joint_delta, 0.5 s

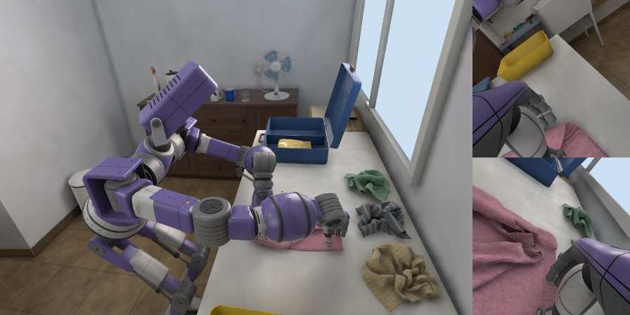R joints 127 22 -95 47 122 -60 -55, 698 -87 29, 6 -1 -100, 34 94 1, 37, tips 15 21 124, 21 73 125, 4 73 125, -13 74 122. L joints 99 14 -57 101 74 -83 -10, 468 -100 41, 0 1 -100, -9 100 1, 42, tips 15 -18 124, 21 -75 125, 4 -75 125, -12 -76 122. Torso joints 283. Base. Camera 589 -750 690, -23 84 -49, 97 22 -7

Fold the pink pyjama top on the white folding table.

R501503500508497505505501t500500500i500500499r500500500 L517509478500514521505501t500500500i500500500m500500500r500500500
